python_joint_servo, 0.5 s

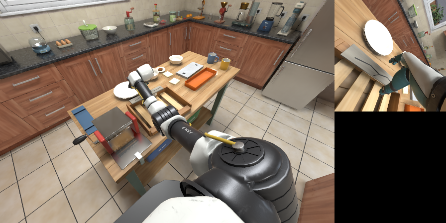R joints 52 12 48 -4 -61 -10, 675 -410 112, -2 -30 -95, 100 -4 0, 89, tips 15 -7 125, 24 97 127, 7 97 125, -10 40 66, -22 39 59. Torso joints 454. Base. Head -41 48. Camera 53 -56 656, 51 -44 -74, -66 -75 0
arm.servo_j([0.901, 0.214, 0.835, -0.068, -1.070, -0.173])
arm.gripper.move(0.089)
arm.move_thumb(0.015, -0.007, 0.125)
arm.move_index(0.024, 0.097, 0.127)
arm.move_middle(0.007, 0.097, 0.125)
arm.move_ring(-0.010, 0.040, 0.066)
arm.move_little(-0.022, 0.039, 0.059)
torso.move(0.454)
base.move(0.000, 0.000, 0.000)
head.move(-0.719, 0.831)

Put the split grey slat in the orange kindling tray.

arm.servo_j([0.881, 0.198, 0.752, -0.106, -0.962, -0.158])
arm.gripper.move(0.058)
arm.move_thumb(0.015, 0.009, 0.125)
arm.move_index(0.024, 0.084, 0.125)
arm.move_middle(0.006, 0.081, 0.125)
arm.move_little(-0.021, 0.039, 0.059)
head.move(-0.716, 0.831)
